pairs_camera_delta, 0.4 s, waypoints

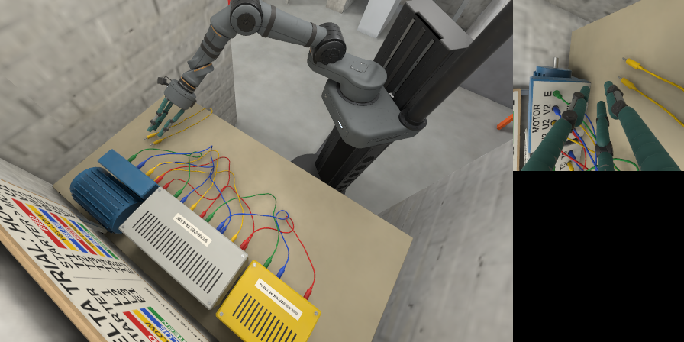R -388 -160 889, -65 71 26, -34 -58 74, 30. Base. Camera 831, 3 -45 -90

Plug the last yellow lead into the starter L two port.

position x=-19 y=+24 z=+65 rotation rx=+0.0 ry=-0.2 rz=-0.4 | base forward=+0 left=+0 turn_left=+0.0
